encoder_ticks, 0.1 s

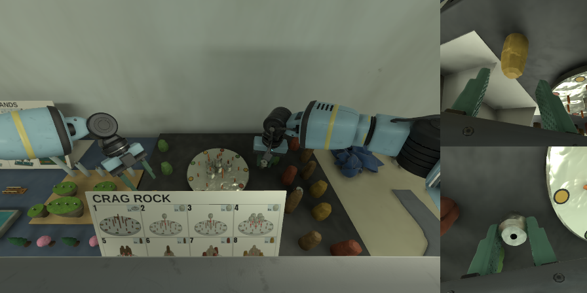R joints 101 31 -105 86 -92 73 -116, 520 -177 66, 1 0 -100, 16 99 1, 32. L joints 111 54 -117 98 123 -71 83, 407 254 109, -32 -38 -87, 78 -63 -1, 56. Torso joints 491. Base. Head 0 46. Camera 128 -1 566, 70 0 -72, 0 -100 0
3198,2406,855,3025,1005,2880,731,32,3315,2664,721,3164,3451,1242,2988,56,491,0,0,2048,2048,2570

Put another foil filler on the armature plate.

3218,2333,879,2978,1031,2918,751,28,3315,2664,721,3164,3451,1242,2988,56,491,0,0,2048,2048,2570
